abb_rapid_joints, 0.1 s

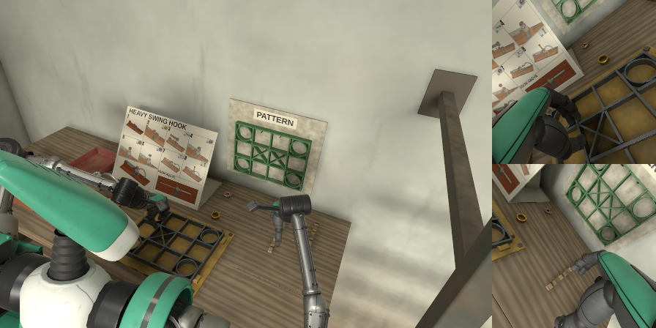R joints -16 84 63 116 92 -80 9, 489 -383 144, 0 0 -100, 97 24 0, 78, tips 15 0 124, 24 93 125, 6 94 125, -10 40 66, -22 39 59. L joints 138 32 -101 126 76 -78 91, 467 -2 79, -1 -1 -100, -99 10 1, 23, tips 15 -27 124, 23 -64 125, 6 -64 125, -10 -43 56, -22 -42 51. Torso joints 102. Base. Camera -197 -429 851, 80 18 -57, 26 -96 6
T_ROB_R: MoveAbsJ [-16.0,84.5,62.9,116.4,92.4,-80.3,9.0], vmax, fine, tool0;
T_ROB_R: g_MoveTo 78.4;
T_ROB_R: Set_thumb [15.1,0.0,124.5];
T_ROB_R: Set_index [24.2,93.2,125.5];
T_ROB_R: Set_middle [6.4,93.6,124.9];
T_ROB_R: Set_ring [-9.6,40.2,65.9];
T_ROB_R: Set_little [-21.6,39.4,59.3];
T_ROB_L: MoveAbsJ [138.4,32.0,-101.1,125.9,75.8,-77.6,91.3], vmax, fine, tool0;
T_ROB_L: g_MoveTo 22.7;
T_ROB_L: Set_thumb [14.9,-26.5,124.3];
T_ROB_L: Set_index [22.6,-64.3,125.1];
T_ROB_L: Set_middle [6.4,-64.1,124.9];
T_ROB_L: Set_ring [-10.0,-42.7,56.4];
T_ROB_L: Set_little [-22.0,-41.7,51.3];
Set_torso [102.0];
Set_base [0.0,0.0,0.0];

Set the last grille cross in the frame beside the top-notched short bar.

T_ROB_R: MoveAbsJ [-15.9,84.6,63.1,116.4,92.5,-80.5,9.1], vmax, fine, tool0;
T_ROB_R: g_MoveTo 79.0;
T_ROB_R: Set_thumb [15.2,0.2,124.4];
T_ROB_R: Set_index [24.2,93.4,125.4];
T_ROB_R: Set_middle [6.0,93.0,124.9];
T_ROB_R: Set_ring [-9.6,40.1,65.8];
T_ROB_R: Set_little [-21.4,39.4,59.0];
T_ROB_L: MoveAbsJ [142.0,37.3,-101.1,126.0,79.8,-83.8,94.6], vmax, fine, tool0;
T_ROB_L: g_MoveTo 24.5;
T_ROB_L: Set_thumb [15.0,-26.8,124.3];
T_ROB_L: Set_index [23.6,-66.6,125.1];
T_ROB_L: Set_middle [6.3,-66.2,124.9];
T_ROB_L: Set_ring [-10.0,-41.1,61.1];
T_ROB_L: Set_little [-21.4,-40.0,55.5];
Set_torso [100.7];
Set_base [0.0,0.1,0.0];
